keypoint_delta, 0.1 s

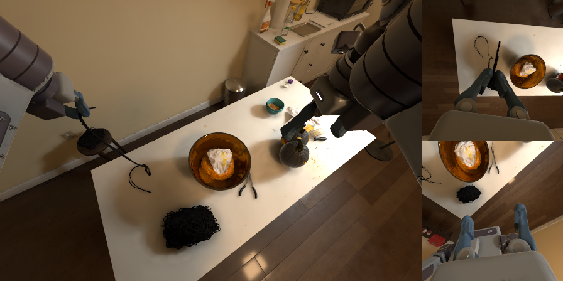R 170 210 147, 0 100 0, 100 0 6, 72. L -287 254 226, -9 96 27, 94 -1 34, 1. Base. Camera 1545, 0 86 52, 100 0 0

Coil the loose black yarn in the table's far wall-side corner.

R500500500 L484529474502505477510504483 B500500500
